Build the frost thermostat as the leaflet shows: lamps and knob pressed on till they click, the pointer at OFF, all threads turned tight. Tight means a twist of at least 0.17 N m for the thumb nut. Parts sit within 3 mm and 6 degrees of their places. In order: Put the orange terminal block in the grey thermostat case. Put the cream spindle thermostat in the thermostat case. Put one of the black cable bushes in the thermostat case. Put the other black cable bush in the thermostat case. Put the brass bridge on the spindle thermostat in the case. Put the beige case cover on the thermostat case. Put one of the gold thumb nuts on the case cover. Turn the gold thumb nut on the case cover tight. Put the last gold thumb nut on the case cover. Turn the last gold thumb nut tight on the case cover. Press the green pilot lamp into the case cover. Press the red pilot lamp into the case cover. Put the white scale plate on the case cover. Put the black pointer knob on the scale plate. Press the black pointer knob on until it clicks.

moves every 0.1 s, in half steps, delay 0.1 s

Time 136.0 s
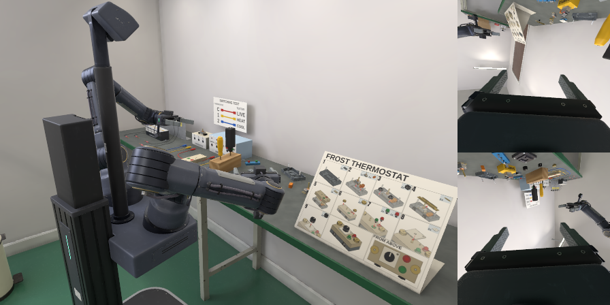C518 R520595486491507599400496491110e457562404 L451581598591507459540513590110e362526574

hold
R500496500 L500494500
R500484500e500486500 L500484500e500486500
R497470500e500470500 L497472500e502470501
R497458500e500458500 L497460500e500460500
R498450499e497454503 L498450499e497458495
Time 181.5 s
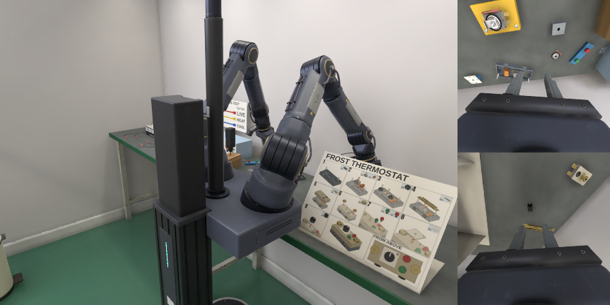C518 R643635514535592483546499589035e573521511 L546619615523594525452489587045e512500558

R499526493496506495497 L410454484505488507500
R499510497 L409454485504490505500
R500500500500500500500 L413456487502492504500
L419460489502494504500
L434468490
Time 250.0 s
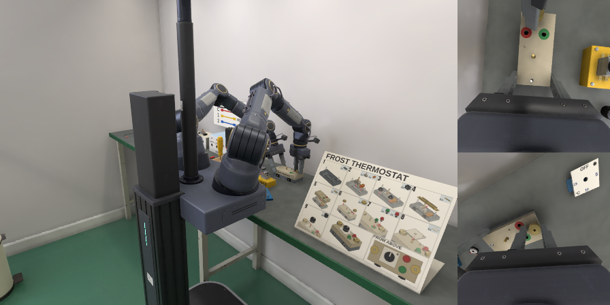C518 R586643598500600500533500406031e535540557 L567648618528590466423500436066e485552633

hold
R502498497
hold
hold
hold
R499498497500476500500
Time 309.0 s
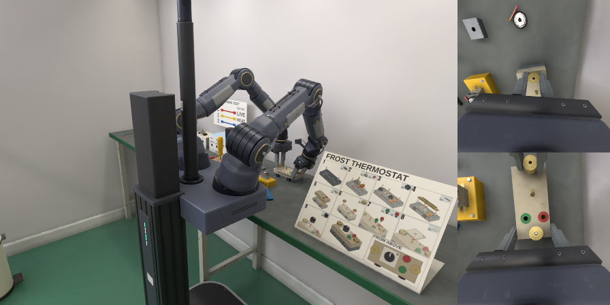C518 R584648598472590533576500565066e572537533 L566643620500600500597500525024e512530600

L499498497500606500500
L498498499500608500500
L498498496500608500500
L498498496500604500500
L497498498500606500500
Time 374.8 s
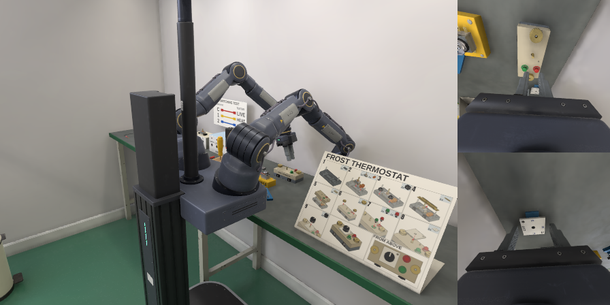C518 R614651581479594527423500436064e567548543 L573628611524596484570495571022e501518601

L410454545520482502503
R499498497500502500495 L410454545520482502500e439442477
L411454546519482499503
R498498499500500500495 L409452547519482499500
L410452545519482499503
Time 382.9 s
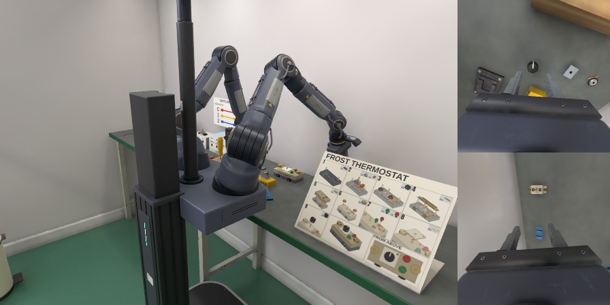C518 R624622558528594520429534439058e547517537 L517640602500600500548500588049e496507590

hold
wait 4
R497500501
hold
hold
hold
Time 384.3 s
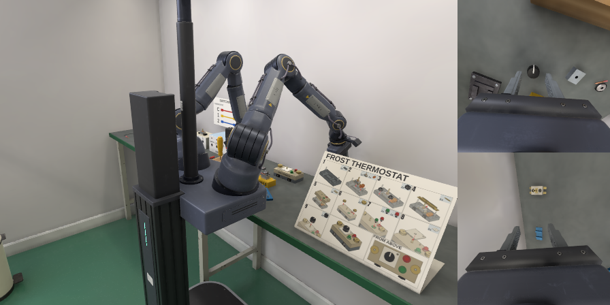C518 R623622558528594520429534439058e547517537 L517650601499600500549501587049e503514593

L498528499
L498514499
hold
hold
L498498499500500500492
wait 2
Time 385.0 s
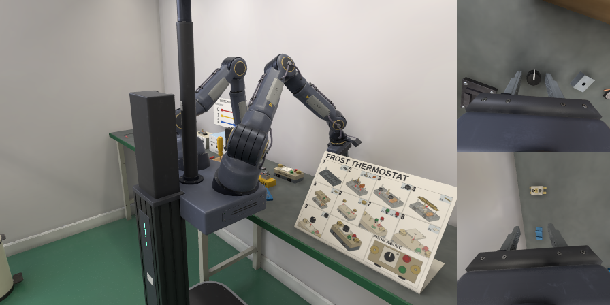C518 R623622558528594520429534439058e547517537 L517654601499600500549501587049e505518595

hold
hold
L498498499500500500492
hold
L499498497501500498492
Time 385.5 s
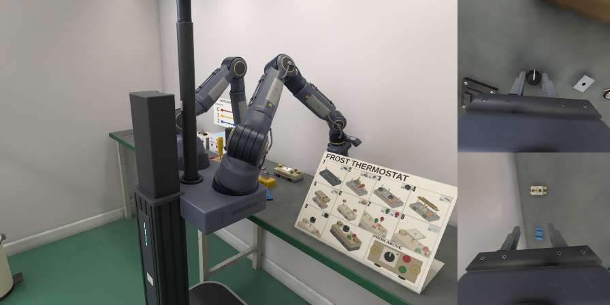C518 R623622558528594520429534439058e547517537 L517654601499600500549501587033e505518595

hold
L498500499500500500492
hold
hold
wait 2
L500482500
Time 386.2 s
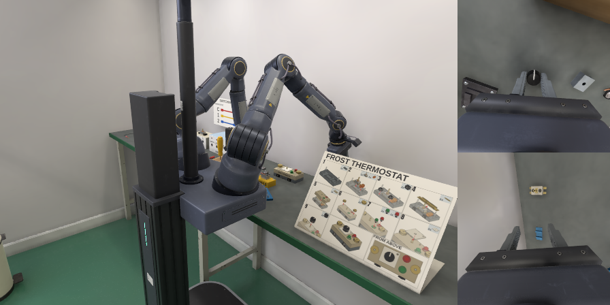C518 R623622558528594520429534439058e547517537 L517654601500600500549500587029e505518595

L500460500
L503438499500506500500e453452489
L511426501500518500500e444448489
L526434508500540500500
L540452514500560500500
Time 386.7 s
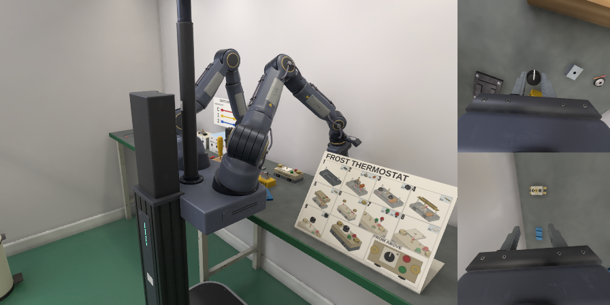C518 R623622558528594520429534439058e547517537 L519640602500600500557500582029e494506592

L550466517500570500500
L555474517500574500500
L561478519500574500500
L570482519500572500500
L581490519501568498500
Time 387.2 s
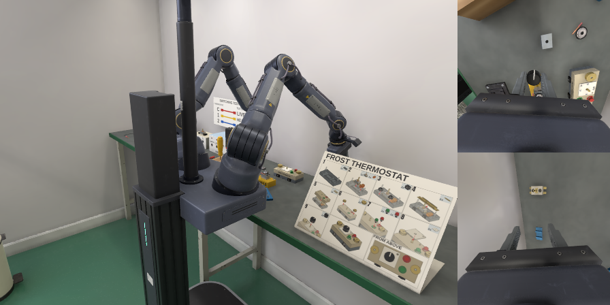C518 R623622558528594520429534439058e547517537 L534632607499600500596501528029e492509598

L592494520501566498500
L598496522500564500500
L597498519500560500500
L600498514501562498500
L598500510501562498500
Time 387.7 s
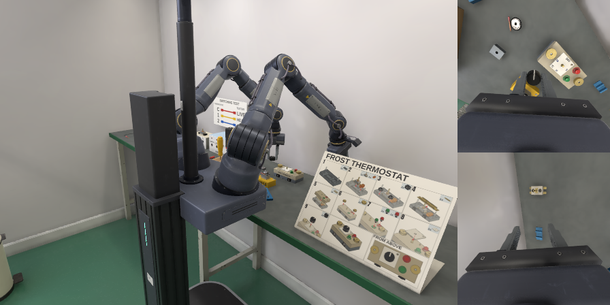C518 R623622558528594520429534439058e547517537 L560631613499600500594501467029e503522604

L588512504501562498500
L568524502501558498500
L537530500501544498500
L512528500501526498500
L501516498501512498500
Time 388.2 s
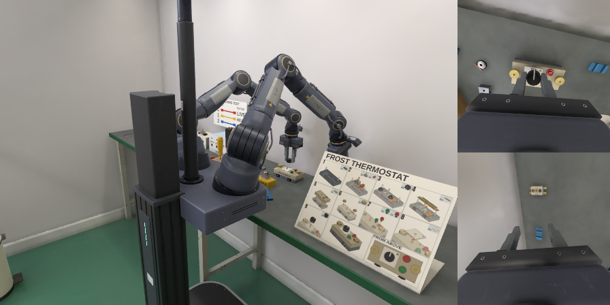C518 R623622558528594520429534439058e547517537 L578636614499600500567500426029e512536605

L500504500501504498500
hold
hold
L484498491
L474500485499500502500
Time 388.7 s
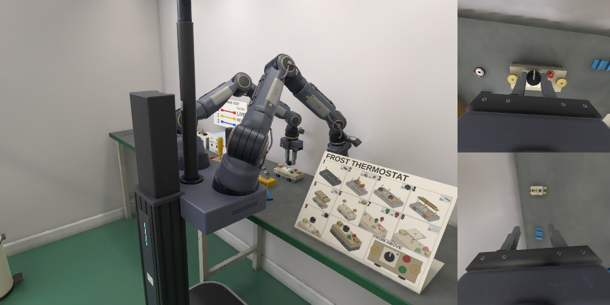C518 R623622558528594520429534439058e547517537 L578638613500600500565500424029e512536605

L477504487
L486510492
L491510495
L498506496
L499504497
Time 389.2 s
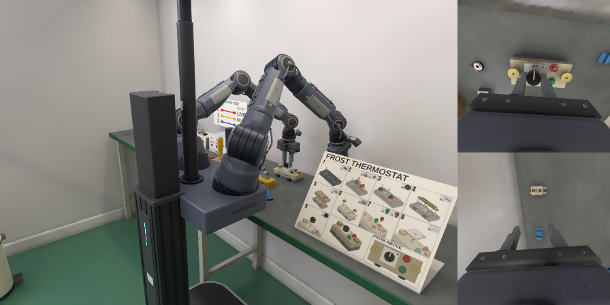C518 R623622558528594520429534439058e547517537 L574640611499600500565500424029e511535605

L498504499e501510505
L498504499e501510505
Le501506503
L498498499
hold
L498500499
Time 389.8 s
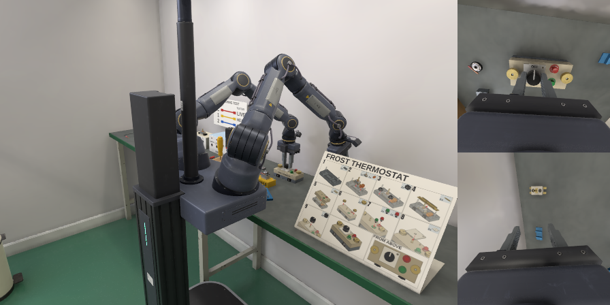C518 R623622558528594520429534439058e547517537 L574641611500600500565500424029e511536606

L498506499
L498512499
L498516499
L498518499
L498526499
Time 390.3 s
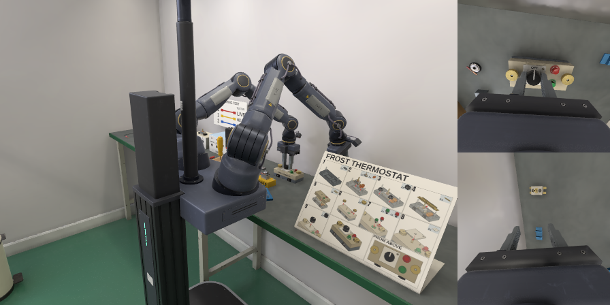C518 R623622558528594520429534439058e547517537 L574642611500600500565500424029e512537606

L497532498
hold
hold
R500498500 L496522500
L494512499
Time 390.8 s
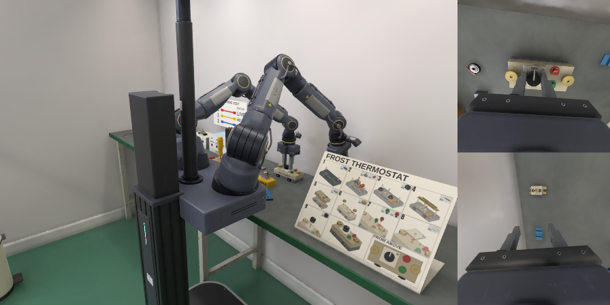C518 R623622558528594520429534439058e547517538 L575643611500600500565500424029e512538606

L494506499
L495498497
L497492498
L497486498
hold
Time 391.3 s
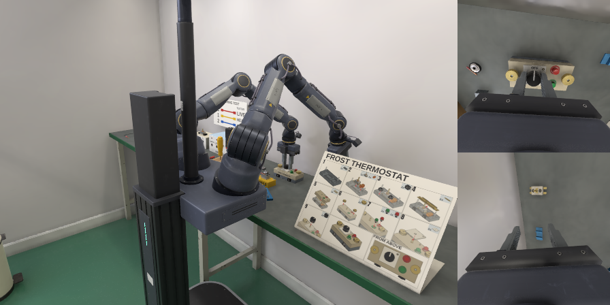C518 R624622558528594520429534439058e547517537 L574642611499600500565500424029e511536606

hold
L498498499
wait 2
L498496499
L498494499
hold
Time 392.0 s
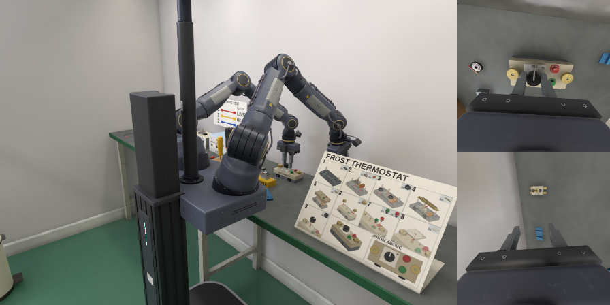C518 R623622558528594520429534439058e547517537 L574641611500600500565500424029e511536606

L498500499
L498504499
L498506499
hold
hold
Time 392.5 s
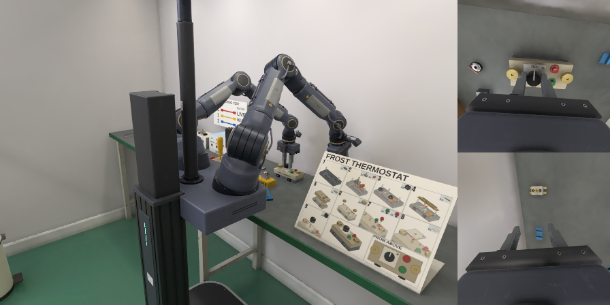C518 R623622558528594520429534439058e547517537 L574642611499600500564500424029e511536606

hold
L498504499
L498508499500500500510
hold
hold
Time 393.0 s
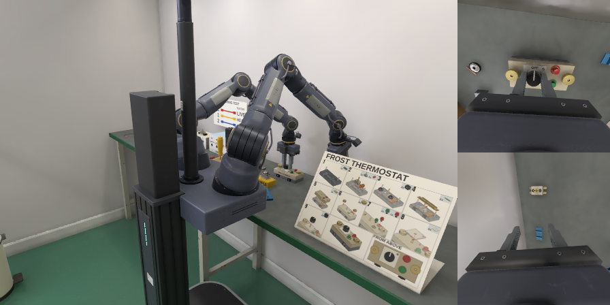C518 R623622558528594520429534439058e547517537 L574643611499600500565500424029e512537606

hold
hold
hold
L498496499
L498488499
L499478497
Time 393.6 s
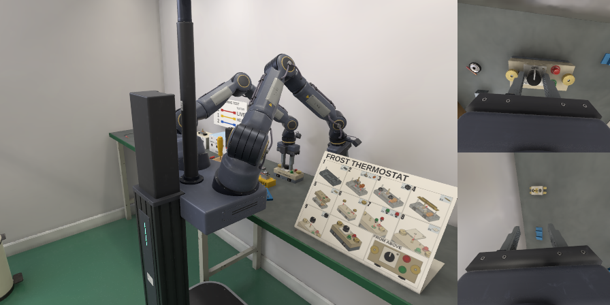C518 R623622558528594520429534439058e547517537 L574642611499600500565500424039e511536606

L498476496
L498480496
L498488496
hold
L498498499
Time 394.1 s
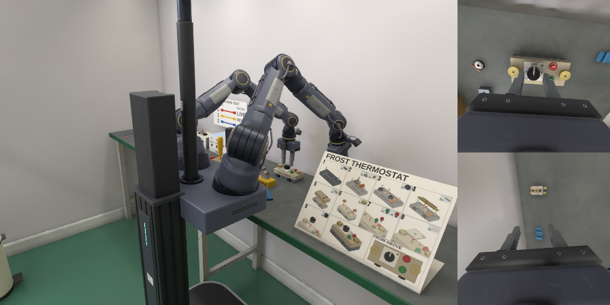C518 R623622558528594520429534439058e547517537 L574638611499600500565500424039e510534605

L497498501500500500492
hold
L498500499
hold
hold
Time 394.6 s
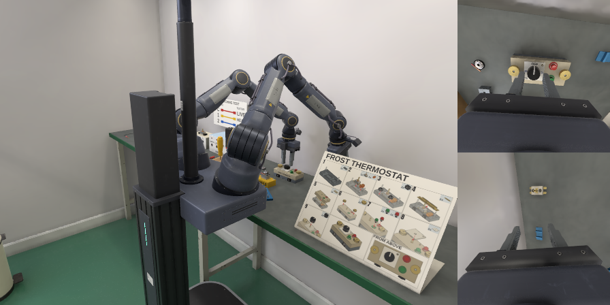C518 R623622558528594520429534439058e547517537 L574638611499600500565500424031e510534605

L498498499500500500492
hold
L498498499500500500492
hold
L498498499501500498494
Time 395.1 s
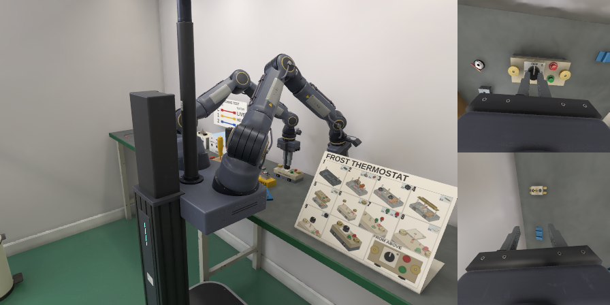C518 R623622558528594520429534439058e547517537 L574638611499600500564500424015e510534605

hold
L498498499500500500497
hold
hold
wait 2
L498506499
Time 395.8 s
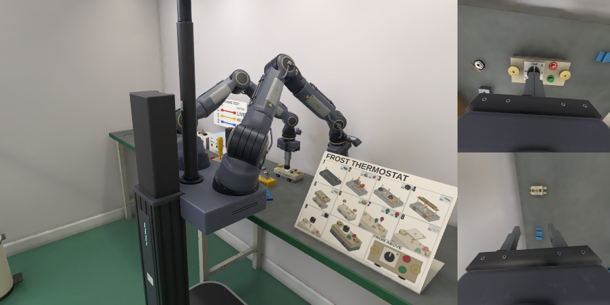C518 R623622558528594520429534439058e547517537 L574638611500600500565500424000e510534605

L498514499
L498516499
L498522499
L498528499
L498534499
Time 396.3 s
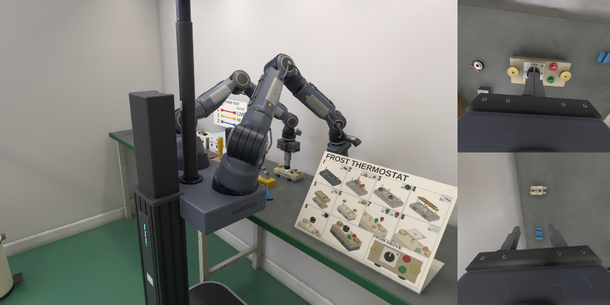C518 R623621558528594520429534439058e547517537 L574639611500600500565500424000e511535605

L498536499
L498534499
L498522499
L498510499
L498500499
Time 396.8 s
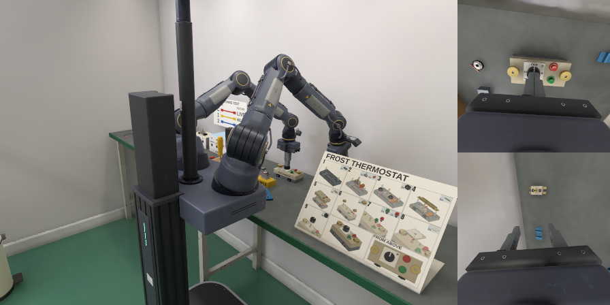C518 R623622558528594520429534439058e547517538 L574639611499600500565500424000e511535605

L498492499501500498538
L498490499
hold
hold
hold
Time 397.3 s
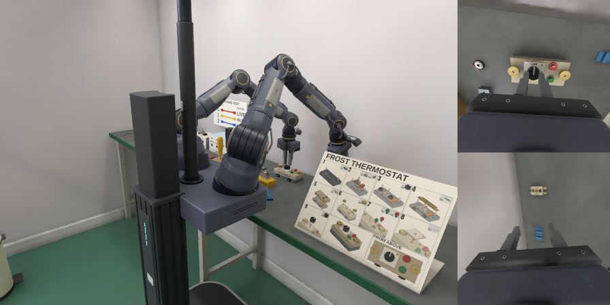C518 R623622558528594520429534439058e547517537 L574638611500600500565500424034e510533605

hold
hold
hold
L497508501
L499518502
L499522502
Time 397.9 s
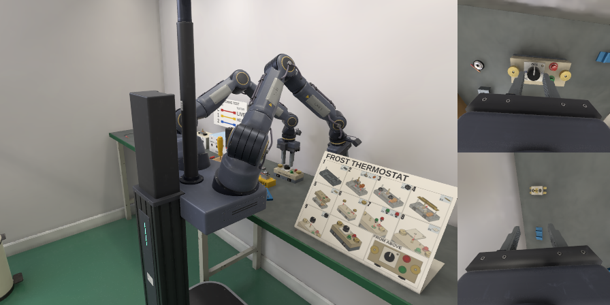C518 R623622558528594520429534439058e547517537 L574640611500600500565500424038e511535605

L500518500
hold
L498502499
L498498499500500500492
hold
hold
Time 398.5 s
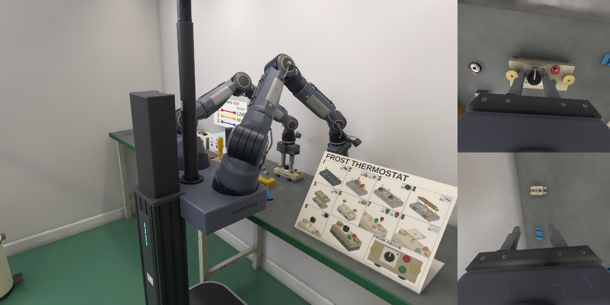C518 R623622558528594520429534439058e547517537 L574642611499600500565500424038e512536605

hold
L498500499500500500492
hold
L498498499500500500492
L498494499
L498488499
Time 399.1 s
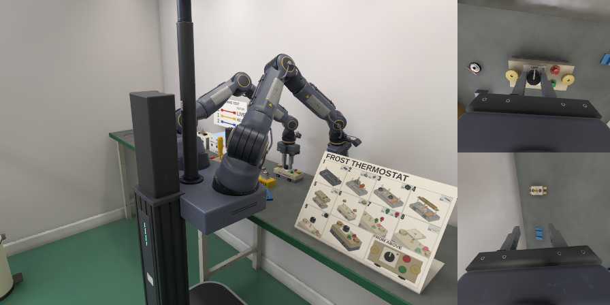C518 R623622558528594520429534439058e547517537 L574642611499600500565500424029e512536605

hold
hold
hold
L498502499
L498506499500500500510
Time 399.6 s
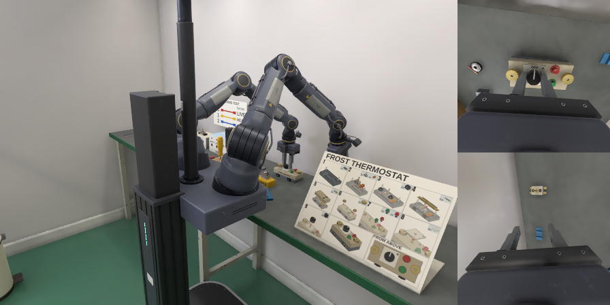C518 R623622558528594520429534439058e546517537 L574642611499600500565501424029e512536605

L498504499500500500508
hold
hold
hold
L498500499
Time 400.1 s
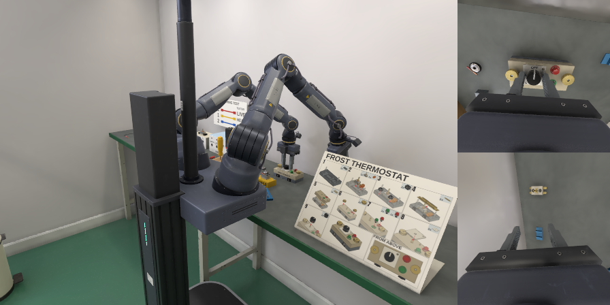C518 R623622558528594520429534439058e547517537 L574643611499600500565501424037e512537605

L498496499
L498480499e493496505
L497460498500500500507
L487438495
L476422489500500500522
L462414483
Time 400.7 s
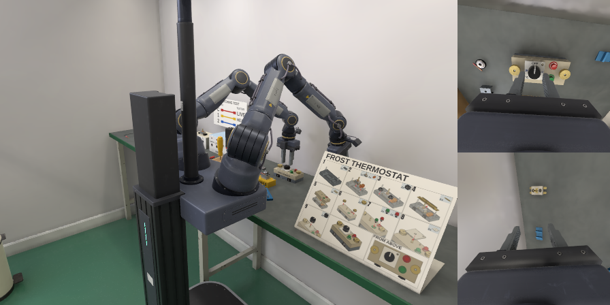C518 R623622558528594520429534439058e546517537 L573633611499600500565501424037e507528605

L448412477500500500535
L447418476
L451426477500500500539
L463446484
L475464491
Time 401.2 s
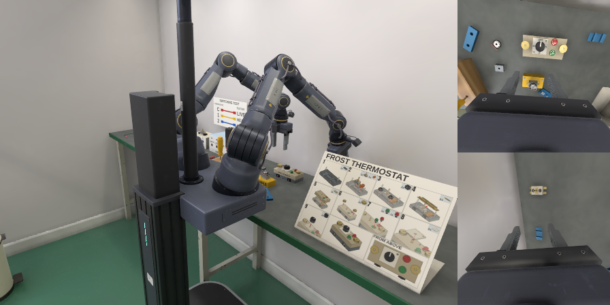C518 R623622558528594520429534439058e546517537 L560611605500600501565500424074e492511602

L487482495
hold
hold
hold
hold
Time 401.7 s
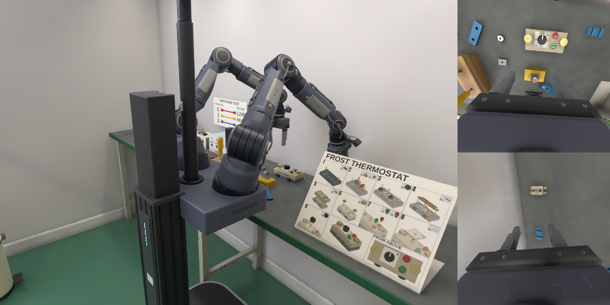C518 R623622558528594520429534439058e546517537 L558608604500600500565500424077e490510601

hold
hold
hold
hold
hold
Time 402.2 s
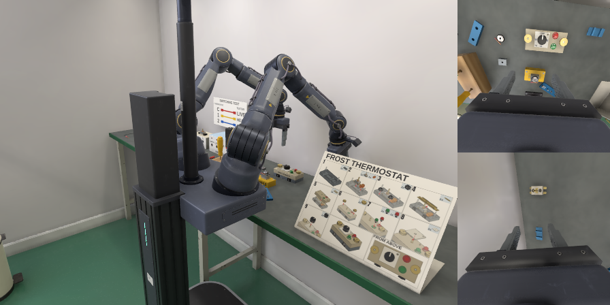C518 R623622558528594520429534439058e546517537 L558608604499600500565501424077e490510601

done
